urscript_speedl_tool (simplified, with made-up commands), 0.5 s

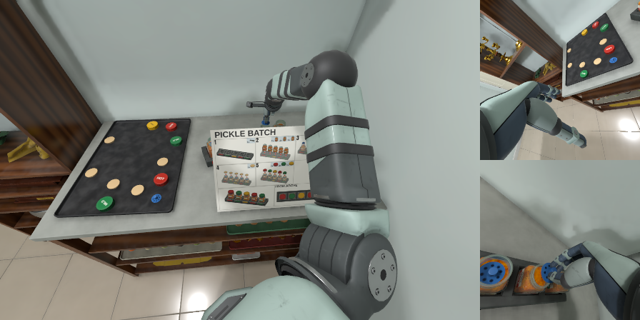R 116 491 669, -4 100 3, 19 -2 98, 5, tips 12 29 105, 20 47 106, 5 47 105, -8 34 51. L -382 318 33, 0 100 0, 62 0 -78, 81, tips 13 10 103, 18 -89 104, 3 -89 105, -11 -90 102. Base. Head -39 49. Camera 639, 0 75 66, 100 0 0

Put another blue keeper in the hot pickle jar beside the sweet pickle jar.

right: speedl(in_tool([-0.001, 0.001, 0.017, 0.00, 0.01, 0.00]), a=5)
right: rq_move(255)
right: set_thumb([0.000, 0.000, 0.000])
right: set_index([0.000, 0.000, 0.000])
right: set_middle([0.000, 0.000, 0.000])
right: set_ring([0.000, 0.000, 0.000])
left: speedl(in_tool([0.000, 0.000, 0.000, 0.00, 0.00, 0.00]), a=5)
left: rq_move(0)
left: set_thumb([0.000, 0.000, 0.000])
left: set_index([0.000, 0.000, 0.000])
left: set_middle([0.000, 0.000, 0.000])
left: set_ring([0.000, 0.000, 0.000])
set_base([0.000, 0.000, 0.000])
set_head([0.00, 0.00])
